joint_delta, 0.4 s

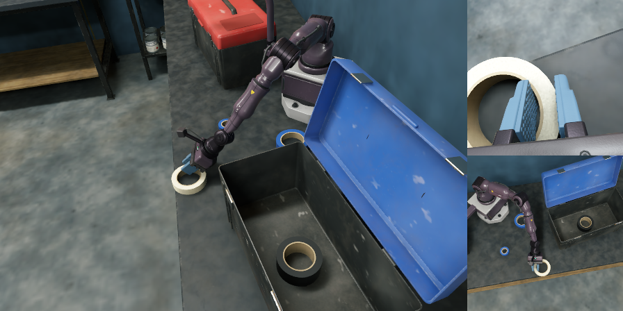R joints -9 73 -28 81 -79 14 -42, 532 -186 26, 41 -60 -68, -82 -57 0, 22. Camera 1076 476 889, -54 -46 -70, -58 81 -8

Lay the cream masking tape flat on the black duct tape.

R509417522544514510425478
